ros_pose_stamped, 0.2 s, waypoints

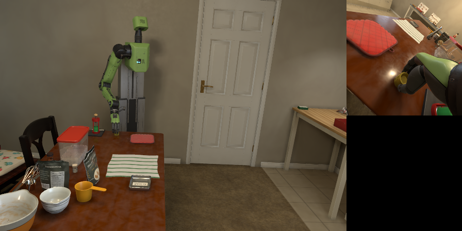R 331 -271 32, 0 0 -100, 97 -24 0, 33, tips 15 23 124, 21 71 125, 3 71 125, -13 66 122. Base. Camera 2306 -873 773, -84 47 -28, 47 88 6
pose: {position: {x: 0.3313, y: -0.2709, z: 0.0321}, orientation: {x: -0.787, y: -0.617, z: 0.001, w: 0.001}}
gripper: {position: 0.0331}
thumb: {thumb_x: 0.0149, thumb_y: 0.0232, thumb_z: 0.1243}
index: {index_x: 0.0206, index_y: 0.0714, index_z: 0.1250}
middle: {middle_x: 0.0034, middle_y: 0.0712, middle_z: 0.1253}
ring: {ring_x: -0.0125, ring_y: 0.0664, ring_z: 0.1217}
base: {forward: 0.0000, left: 0.0000, turn_left: 0.000}

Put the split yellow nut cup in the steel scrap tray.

pose: {position: {x: 0.3313, y: -0.2710, z: 0.0410}, orientation: {x: -0.788, y: -0.616, z: 0.001, w: 0.001}}
gripper: {position: 0.0181}
thumb: {thumb_x: 0.0163, thumb_y: 0.0384, thumb_z: 0.1205}
index: {index_x: 0.0201, index_y: 0.0604, index_z: 0.1224}
middle: {middle_x: 0.0038, middle_y: 0.0661, middle_z: 0.1235}
